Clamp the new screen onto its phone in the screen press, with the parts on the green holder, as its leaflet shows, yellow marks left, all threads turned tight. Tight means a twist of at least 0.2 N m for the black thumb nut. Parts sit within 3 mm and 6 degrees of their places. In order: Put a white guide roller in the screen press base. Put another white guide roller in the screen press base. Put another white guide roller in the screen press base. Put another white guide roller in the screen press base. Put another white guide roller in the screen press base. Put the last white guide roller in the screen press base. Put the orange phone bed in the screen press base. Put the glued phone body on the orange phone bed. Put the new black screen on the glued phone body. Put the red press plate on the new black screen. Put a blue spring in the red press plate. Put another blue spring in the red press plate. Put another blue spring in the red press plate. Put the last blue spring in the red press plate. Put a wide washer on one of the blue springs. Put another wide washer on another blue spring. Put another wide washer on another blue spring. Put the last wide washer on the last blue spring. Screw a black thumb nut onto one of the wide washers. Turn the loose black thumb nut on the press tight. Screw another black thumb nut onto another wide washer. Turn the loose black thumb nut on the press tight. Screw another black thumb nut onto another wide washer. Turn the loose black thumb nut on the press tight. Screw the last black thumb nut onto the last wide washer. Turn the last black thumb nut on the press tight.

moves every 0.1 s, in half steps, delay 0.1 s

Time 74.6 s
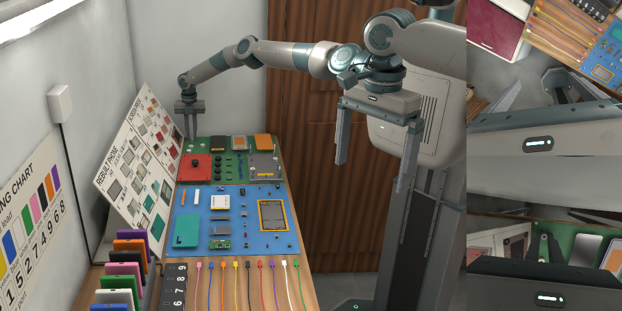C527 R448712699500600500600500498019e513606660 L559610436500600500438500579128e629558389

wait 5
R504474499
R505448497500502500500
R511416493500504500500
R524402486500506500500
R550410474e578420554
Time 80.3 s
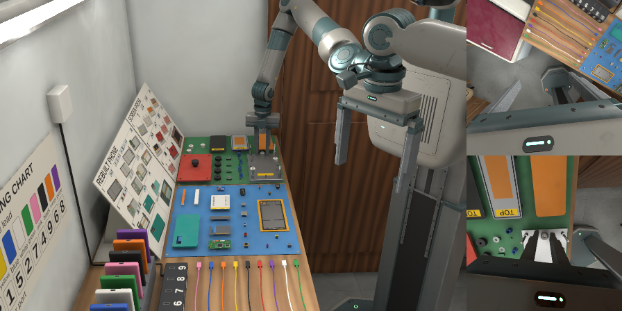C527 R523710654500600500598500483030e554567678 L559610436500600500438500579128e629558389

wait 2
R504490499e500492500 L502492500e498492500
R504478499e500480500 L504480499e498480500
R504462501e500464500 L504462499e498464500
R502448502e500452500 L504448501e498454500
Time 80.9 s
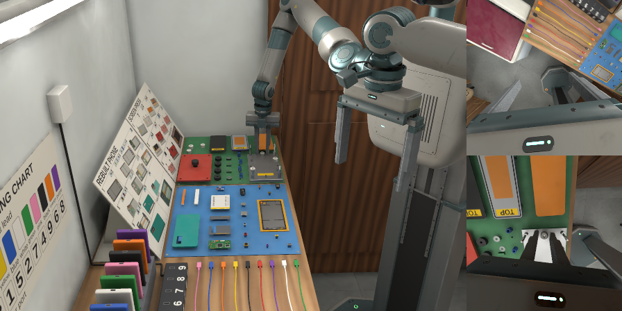C527 R523708653500600500598500483030e555566678 L559609436500600500438500579128e629557389

R502436502e504440499 L504436501e498444502
R502436500e503440497 L504438499e498444502
R502446500e500448498 L504446499e498450500
R502450500e498454500 L504452499e498454500
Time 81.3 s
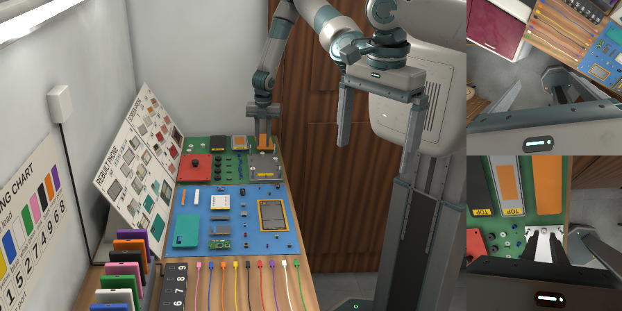C527 R523698654500600500599500483030e555556678 L559599436500600500438500579128e629547389

R502452500e498454500 L502452500e498452500
R502450500e498452500 L502450500e498452500
R502448500e500450500 L504448499e498452500
R502450500e498452500 L504450499e498454500
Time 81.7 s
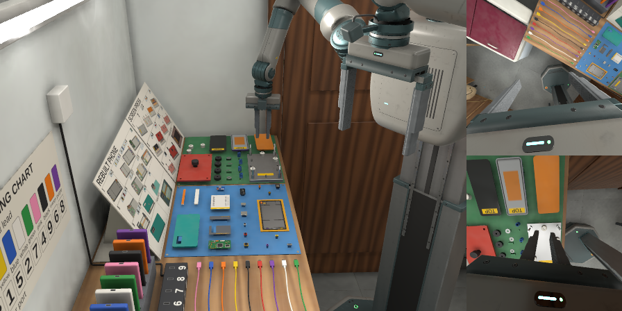C527 R523688654500600500598500483030e555545678 L559589436500600500438500579128e629537389

R504452499e498454500 L504452499e498454500
R504454499e498454500 L504454499e498454500
R502454500e498456500 L504454499e498454500
R502460500e494460501 L504460501e498458498
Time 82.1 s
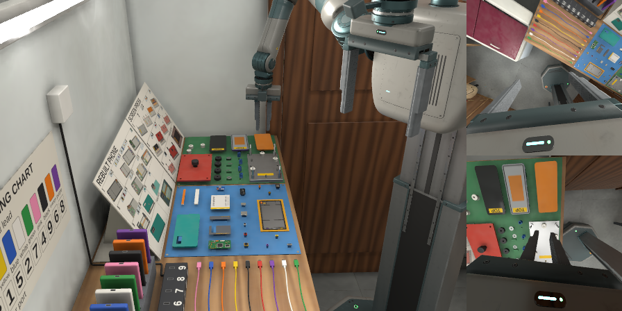C527 R523681654500600500598500483030e555539678 L559581436500600500438500579128e629530389

R502472500e492472502 L504472501e498468498
hold
hold
hold
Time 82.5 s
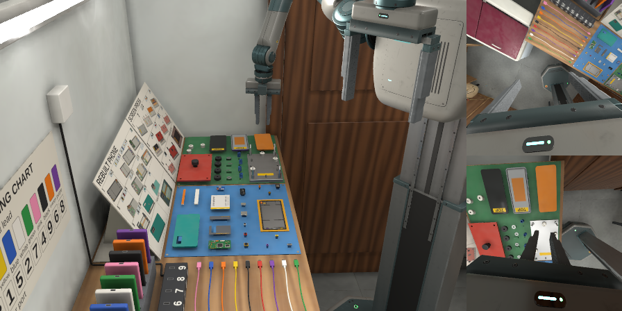C527 R523676654500600500598500483030e554533678 L559576436500600500438500579128e629524389

L504498499
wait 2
R482502504500506500500
R455506508500512500503
R419516514500520500500
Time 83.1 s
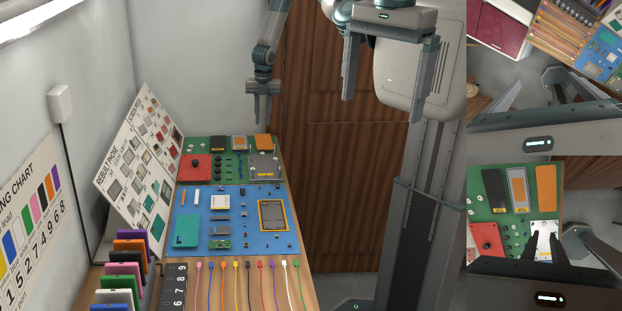C527 R522676654500600500598500482030e554533678 L559576436500600500438500579128e629524389

R394522520500526500500
R380526521500530502500
R376526522500532502500
R376526522500532502500
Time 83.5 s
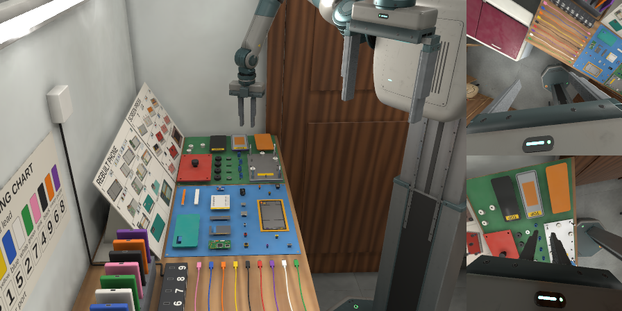C527 R505680657501600500595499468033e544540676 L559576436500600500438500579128e629524389

R376528522500532502500
R378530522500532502500
R378532522500532502500
R378536522500530502500
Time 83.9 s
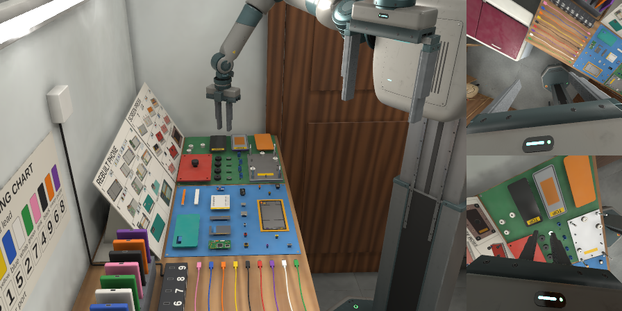C527 R482685662501600500586499449033e533551673 L559576436500600500438500579128e629524389

R380540521502530502500
R386544522503532503500
R396546520503532503500
R418548517503526503500
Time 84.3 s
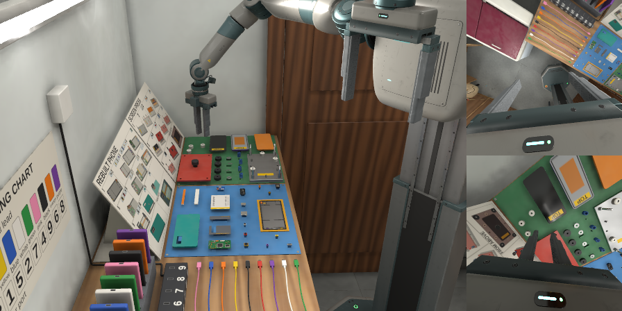C527 R460693665501600499575499433033e520564665 L559576436500600500438500579128e629524389

R443546511502518502500
R469540509502510502500
R491530506
R501516504
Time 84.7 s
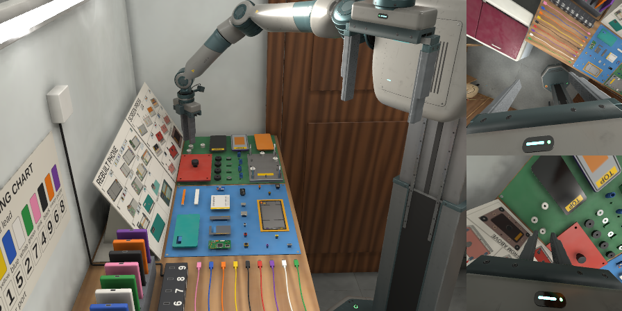C527 R448702668501600499565499424033e510577656 L559576436500600500438500579128e629524389

hold
hold
hold
hold
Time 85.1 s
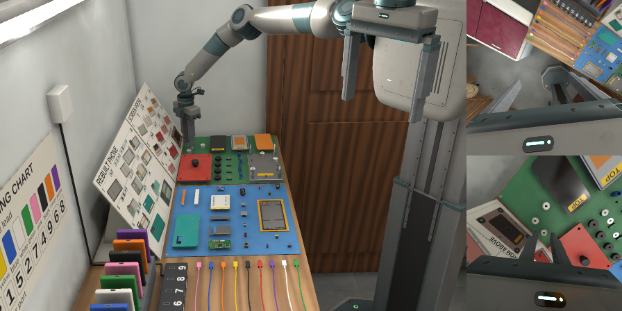C527 R448704668500600500565500424033e509579655 L559576436500600500438500579128e629524389

hold
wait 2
Re504508501
hold
Re507510503
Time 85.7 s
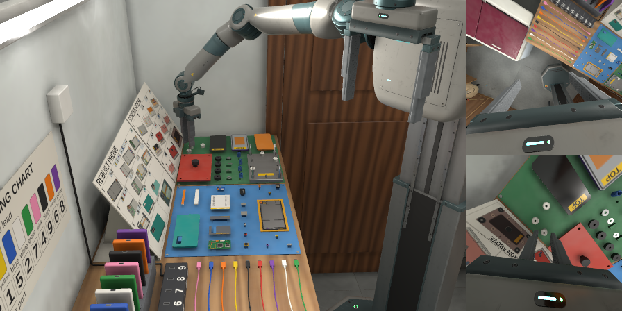C527 R447704668500600500565500424033e509579655 L559576436500600500438500579128e629524389

hold
Re507516505
hold
R504498501500502500500e512516506
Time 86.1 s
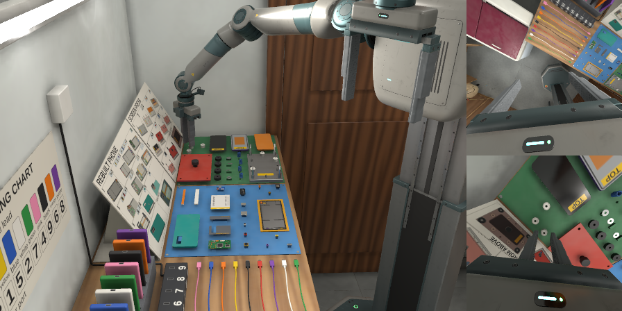C527 R447704668500600500565500424033e510580656 L559576436500600500438500579128e629524389

Re509514504
hold
Re507514503
hold
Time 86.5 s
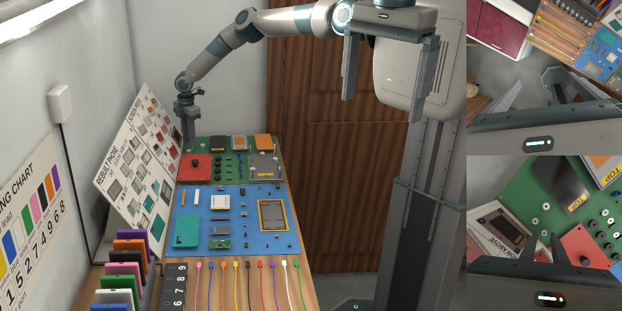C527 R448704668500600500564500423033e512581657 L559576436500600500438500579128e629524389

Re512518506
hold
R504498499e516522507
Re513522505
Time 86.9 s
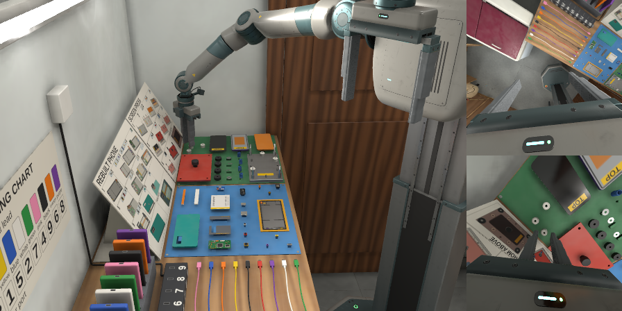C527 R448704668500600500564500423033e514584658 L559576436500600500438500579128e629524389

Re518526506
hold
Re515526505
Re517526504
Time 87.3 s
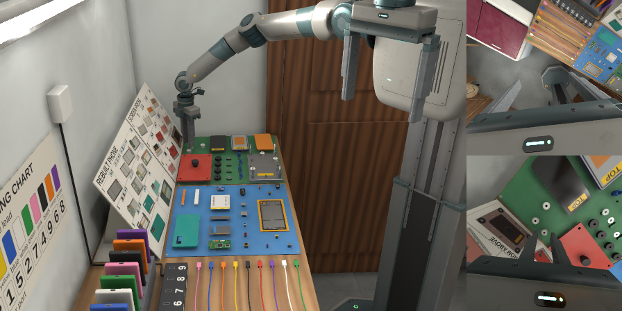C527 R447704668500600500564500423033e516586659 L559576436500600500438500579128e629524389

Re520534506
Re519536504
Re523540503
Re523542501
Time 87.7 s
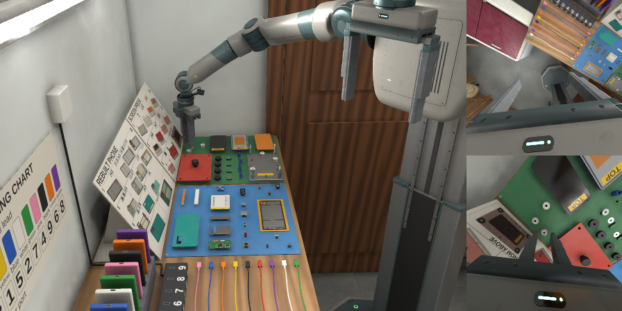C527 R447704668500600500564500423033e519591661 L559576436500600500438500579128e629524389

Re522544499
Re520546496
Re521548493
Re518550490
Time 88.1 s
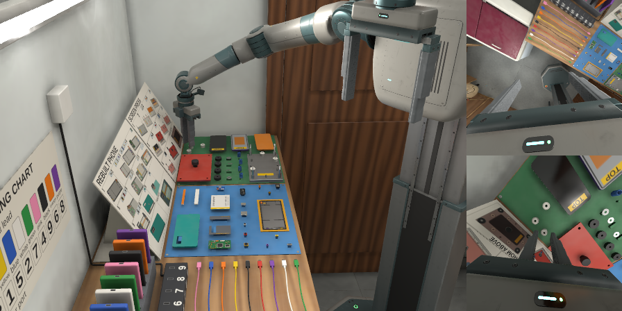C527 R447704668500600500564500423033e523598661 L559576436500600500438500579128e629524389

Re517554486
Re517552484
Re514552480
Re511552477
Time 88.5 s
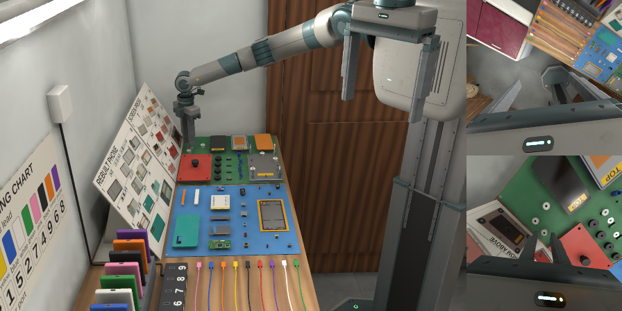C527 R447704668500600500564500423033e527607659 L559576436500600500438500579128e629524389

hold
hold
hold
Re498508492
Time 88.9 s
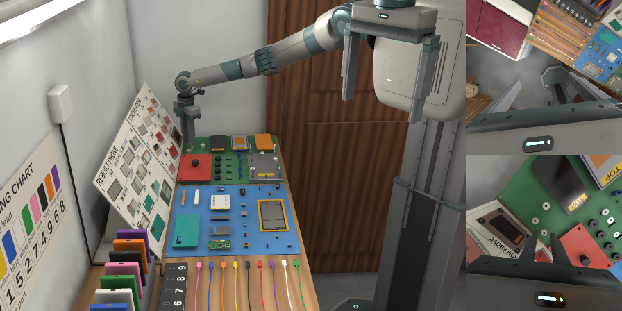C527 R447704668500600500564500423033e529613657 L559576436500600500438500579128e629524389

hold
hold
R502516500
R502536498
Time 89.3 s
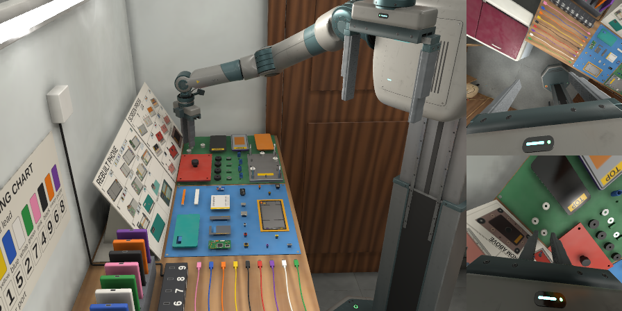C527 R447704668500600500564500423033e529614656 L559576436500600500438500579128e629524389

R501544496
R502536498
R502520500
R504508501
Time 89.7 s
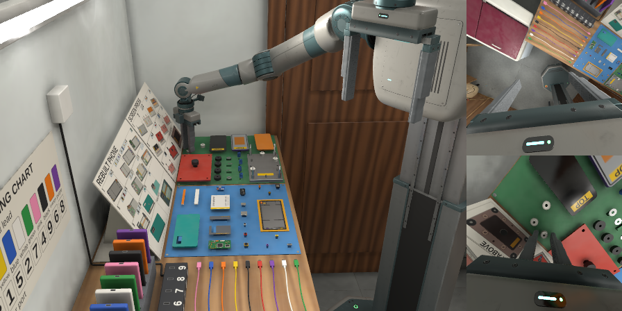C527 R447711668500600500564500423033e527617653 L559576436500600500438500579128e629524389

hold
R504496499500500502468
hold
hold
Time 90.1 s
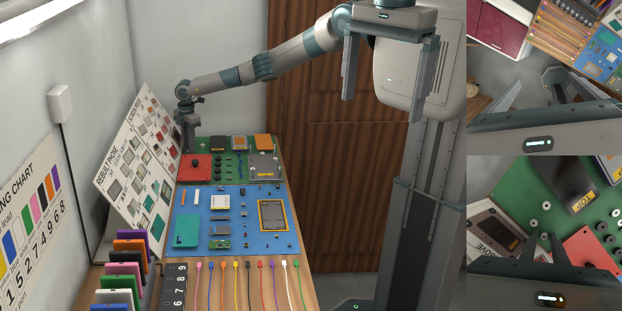C527 R447712668500600500564500423025e527618652 L559576436500600500438500579128e629524389

R502498500
hold
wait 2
R504474499
R504450499
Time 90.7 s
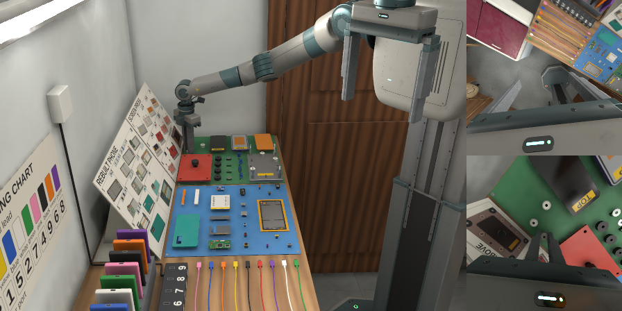C527 R447712668500600500564500423019e527618652 L559576436500600500438500579128e629524389

R511418495e523468540
R525406484e536464549
R553420463e559476554
R581446443e577492550
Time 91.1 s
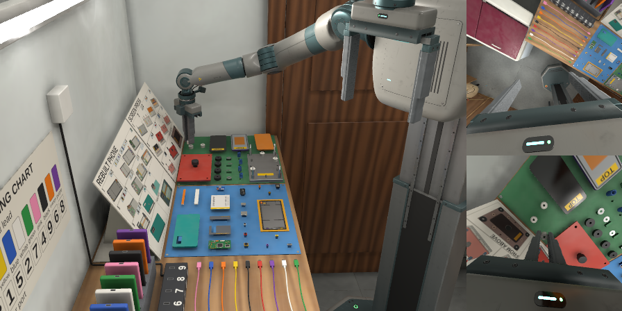C527 R449699666499600501564501423019e532613659 L559576436500600500438500579128e629524389

R602470427e589510541
R608478424e587518531
R608486424e583520522
R608488424e577522515
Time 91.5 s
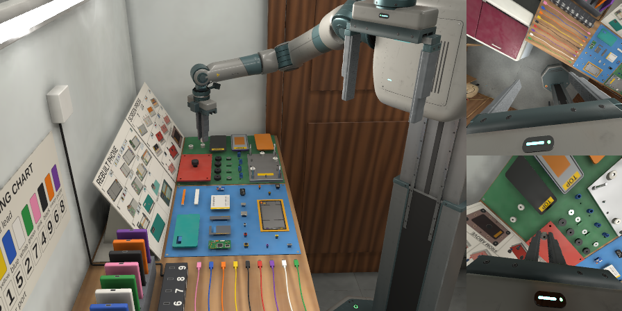C527 R466693654499600501564502423019e548613667 L559576436500600500438500579128e629524389

R607492422
R607494422
R607498422
R607500422
